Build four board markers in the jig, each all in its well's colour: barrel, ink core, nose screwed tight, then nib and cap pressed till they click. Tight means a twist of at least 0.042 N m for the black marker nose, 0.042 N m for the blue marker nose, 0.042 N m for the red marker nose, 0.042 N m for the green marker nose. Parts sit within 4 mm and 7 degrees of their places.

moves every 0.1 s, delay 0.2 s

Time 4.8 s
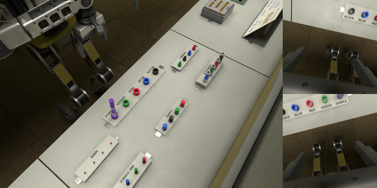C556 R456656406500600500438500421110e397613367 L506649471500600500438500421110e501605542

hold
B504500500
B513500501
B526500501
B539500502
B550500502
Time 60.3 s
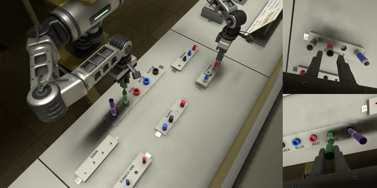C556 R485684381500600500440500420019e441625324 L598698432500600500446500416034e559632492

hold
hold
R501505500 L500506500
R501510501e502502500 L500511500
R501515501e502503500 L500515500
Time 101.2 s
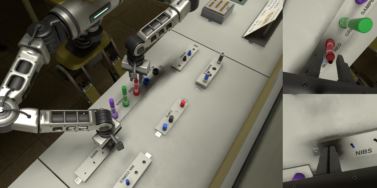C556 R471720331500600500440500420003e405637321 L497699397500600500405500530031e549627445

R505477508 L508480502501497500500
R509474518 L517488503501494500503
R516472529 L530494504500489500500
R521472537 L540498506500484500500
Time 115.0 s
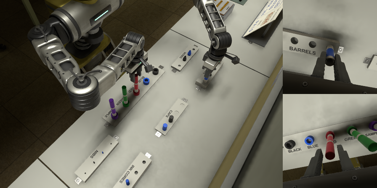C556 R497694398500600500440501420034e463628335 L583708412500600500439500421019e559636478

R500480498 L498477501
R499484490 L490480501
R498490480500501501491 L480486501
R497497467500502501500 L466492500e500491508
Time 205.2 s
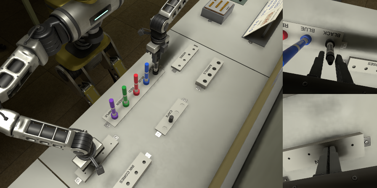C556 R456722311500600500439500421003e392636324 L522701429500600500547500588026e559630489

L500500500500445500500
L500500500500446500500
L500500500500453500500e500501500
L500500500500463500500
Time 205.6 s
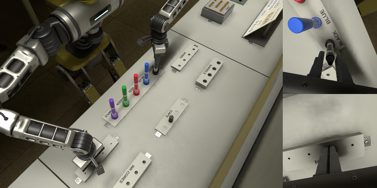C556 R456722311500600500439500421003e392636324 L522701430500600500467500594026e559631489

L500500500500478500500
hold
hold
hold
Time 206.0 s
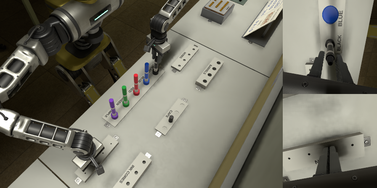C556 R456722311500600500439500421003e392636324 L522701430500600500435500576026e559631489

L500500500500513500489
L500500500500527500500
L500500500500540500500
L500500500500550500500e500496500
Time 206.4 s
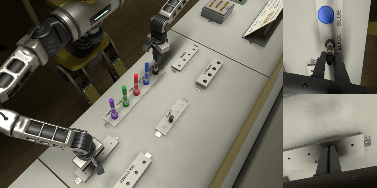C556 R456722311500600500439500421003e392636324 L522701429500600500452500588018e559631489

L500500500500554500500
L500500500500555500500
L500500500500555500500e500495499
L500500500500555500500
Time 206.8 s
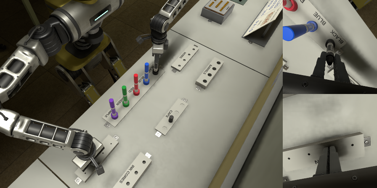C556 R456722311500600500439500421003e392637324 L522701429500600500528500596018e559630489

L500500500500555499500
L500500500500555500500
L500500500500555500500e500496500
L501500500500555500500
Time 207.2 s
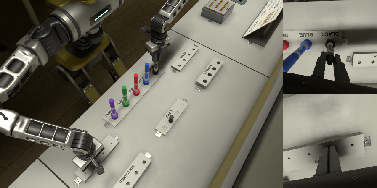C556 R456722311500600500439500421003e392637324 L522701430500600500590500544018e559629489

L500500500500555499500
L500500500500555500500e500497498
L501500500500555500500
L501500500499555500500
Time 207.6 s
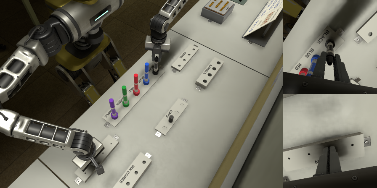C556 R456722311500600500439500421003e392637324 L522701430500600501593500463018e559628488

L500500500499555500500
L500500500500555500500e499495498
L500500499500555499500
L500500499500555500500
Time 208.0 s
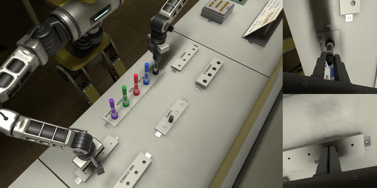C556 R456722311500600500439500421003e392637324 L522701430500600500536500407018e559627488

L500500500500555500500
L501500499499556500500e499496499
L500500499499556500500
L500500499500556500500
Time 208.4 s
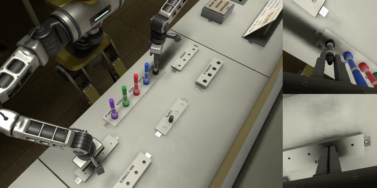C556 R456722311500600500439500421003e392637324 L522701430500600500456500410019e559626488

L500500499500556500505
L500500499500554500500e500497499
L500500500500546500500
L500500500500535500512
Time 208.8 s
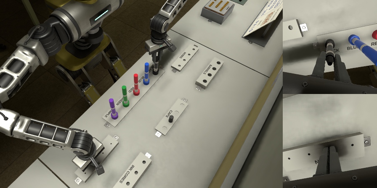C556 R456722311500600500439500421003e392637324 L522701430500600500404500471019e559625488

L500500500500520500500
hold
hold
hold
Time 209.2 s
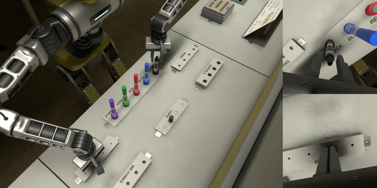C556 R456722311500600500439500421003e392636324 L522701429500600500400500503031e559625488

hold
R500496500 L500494501
R500492500 L500488501
R500487500 L500480500
R501483501 L500476500
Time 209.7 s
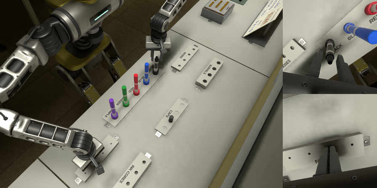C556 R456720311500600500439500421003e391636325 L522699430500600500400500503031e558624489

R507481506 L504478502500497500500
R514482514 L509483504500493500529
R523482524 L516486506500488500500e496493518
R528482531 L523487509500484500500e494493523
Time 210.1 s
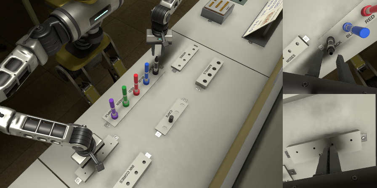C556 R459712314500600500439500421003e391635325 L524689430500600500400500498043e557620493

R531482536 L527487511500482500500e494498527
R532483538 L529488512500481500500
R530485539 L530489512500481500500
R530486540 L530489512501482500500
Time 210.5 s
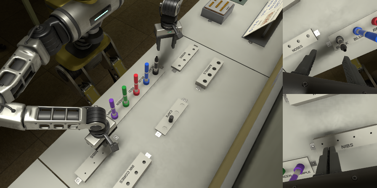C556 R472704329500600499439500421003e402632321 L535684435500600499404500472060e555619504

R529487540e539489496 L530490512501482500500
R528488541e543489499 L530491512500482500500
R528488542e543490501 L527492511500482500500
R527489543e544491504 L524493510500481499500
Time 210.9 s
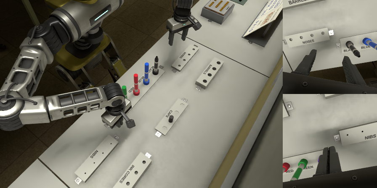C556 R484699347500600499439499421003e420628320 L548679441500600500415500447060e552620513

R527489542501499500500e544491507 L520495508500481499500
R526489543 L516497506500483500500
R526489544 L511499504500487500500
R524491544 L507501503500491500500
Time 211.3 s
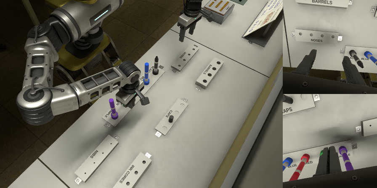C556 R496694366500600500440500420003e440624323 L557677444500600500433500425060e550621516

R523491544
R523491545e542492525 L500501500500499500500
R523492545
R522492546 L500500500
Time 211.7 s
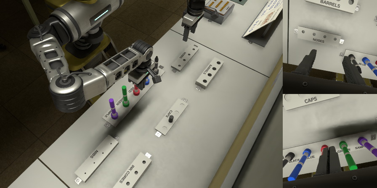C556 R506690386499600500440500420003e459622333 L558677445500600500440500420060e550621517

R521493546
R520493547
R519494547
R517495546
